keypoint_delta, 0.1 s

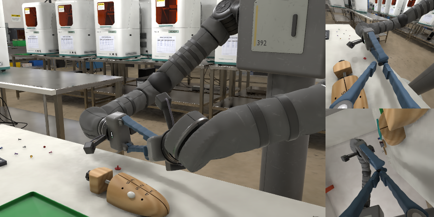R -20 268 725, 74 2 -68, 9 99 12, 2. L -16 276 694, -27 42 87, 95 0 30, 21. Camera 1160, 0 24 97, 100 0 0

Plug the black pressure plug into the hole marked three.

R500500500500504501500496499 L500500500480500493520500506
